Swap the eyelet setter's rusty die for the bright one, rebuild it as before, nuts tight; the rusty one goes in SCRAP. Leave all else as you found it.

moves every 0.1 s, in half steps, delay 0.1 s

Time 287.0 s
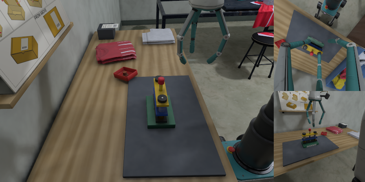C540 R539572376500600500499500400071t500458700i537521699m464521699e552482462

done
